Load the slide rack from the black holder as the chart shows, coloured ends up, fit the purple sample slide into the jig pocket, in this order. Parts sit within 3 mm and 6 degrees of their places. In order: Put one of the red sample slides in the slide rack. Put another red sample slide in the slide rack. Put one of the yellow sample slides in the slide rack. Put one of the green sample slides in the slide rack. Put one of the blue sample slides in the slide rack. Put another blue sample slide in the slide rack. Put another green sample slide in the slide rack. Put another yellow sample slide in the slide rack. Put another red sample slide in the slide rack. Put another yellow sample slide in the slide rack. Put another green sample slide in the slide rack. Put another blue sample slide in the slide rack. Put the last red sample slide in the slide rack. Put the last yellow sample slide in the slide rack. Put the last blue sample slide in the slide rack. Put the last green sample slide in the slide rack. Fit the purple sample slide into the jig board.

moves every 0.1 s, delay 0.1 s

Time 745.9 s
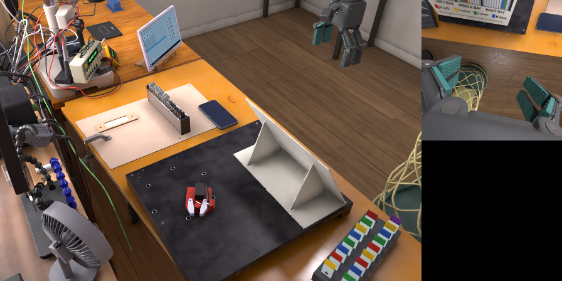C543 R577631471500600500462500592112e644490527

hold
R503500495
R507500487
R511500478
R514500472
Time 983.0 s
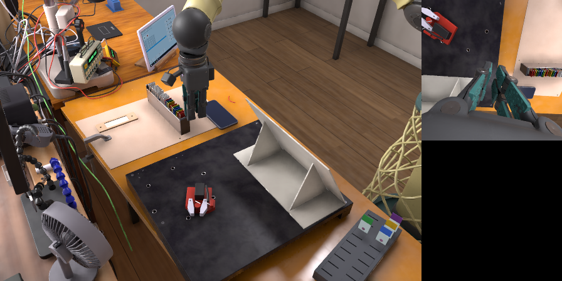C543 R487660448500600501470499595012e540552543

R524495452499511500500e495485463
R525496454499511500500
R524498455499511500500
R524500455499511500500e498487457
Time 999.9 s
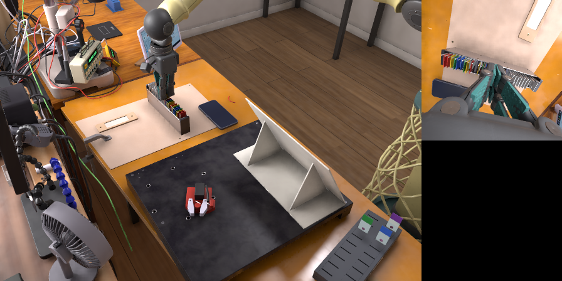C543 R461684505500600500443500582000e548581576

hold
hold
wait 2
R501499499
hold
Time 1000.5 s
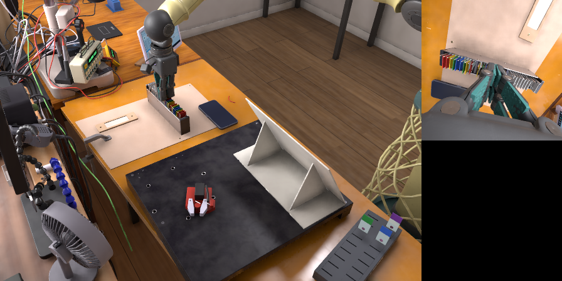C543 R461684505500600500443500582000e548581576

hold
R501500499
hold
R501500500500500500514
R501500500500500500506
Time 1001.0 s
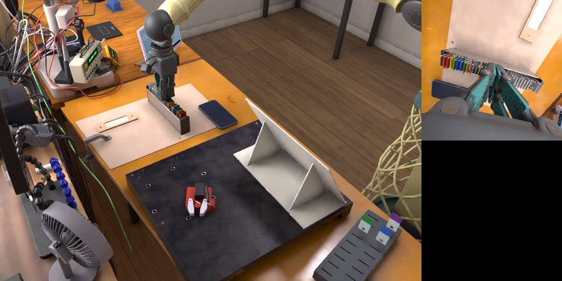C543 R461684505500600500443500582000e548581576

hold
hold
hold
hold
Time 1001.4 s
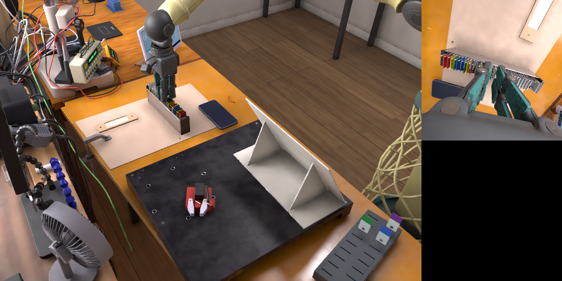C543 R461684505500600500443500582012e548581576

hold
R501495500
R501490500e503504504
R501482499
R502477499
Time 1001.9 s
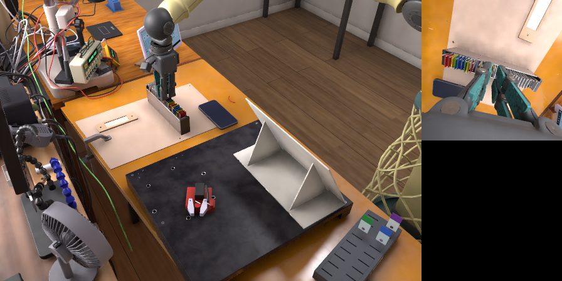C543 R461682505500600500443500582012e548581577

R503472494
R507473488500501500500e502494500
R512475477500503500500
R517479468501504500500e496486490
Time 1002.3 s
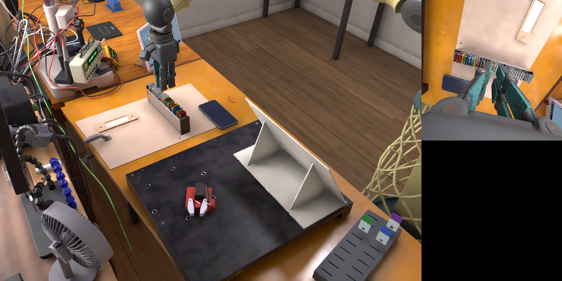C543 R462672503499600499443500582012e550579578

R520483459501505500500
R523489453500506499500
R524493451500506499500e489482477
R524494451500507500500
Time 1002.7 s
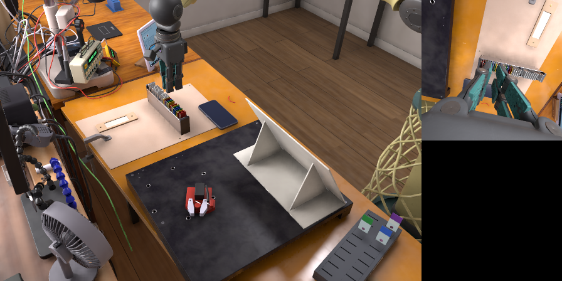C543 R470665487500600500450500586012e548569570

R523495452499508500500e490486476
R522496453499508500500
R520497455499509500500e490486472
R518496456499509500500
